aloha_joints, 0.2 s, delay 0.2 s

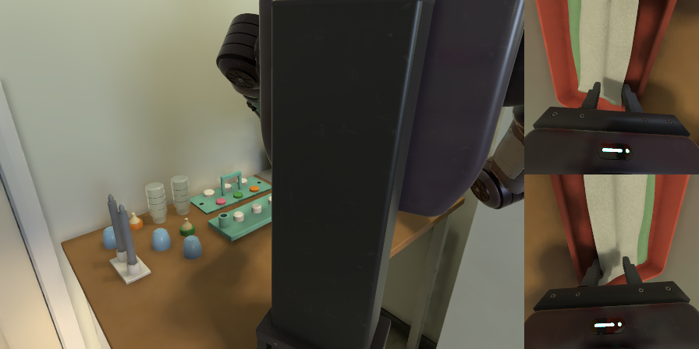R joints 38 -1 -42 56 -5 -71 -28, 653 -30 44, 42 -13 -90, 86 -27 44, 40. L joints 48 13 -41 46 -43 -42 -35, 700 120 45, 42 -14 -90, -86 28 -44, 40. Torso joints 764. Base. Camera -460 -103 556, 79 46 -41, 50 -87 -1
[0.845, 0.222, -0.712, 0.807, -0.758, -0.738, -0.616, 0.37, 0.660, -0.023, -0.732, 0.973, -0.095, -1.238, -0.488, 0.37, 0.764, 0.000, 0.000, 0.000]

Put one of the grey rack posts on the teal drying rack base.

[0.840, 0.224, -0.705, 0.814, -0.760, -0.744, -0.619, 0.37, 0.659, -0.024, -0.730, 0.977, -0.090, -1.242, -0.494, 0.37, 0.803, 0.000, 0.000, 0.000]
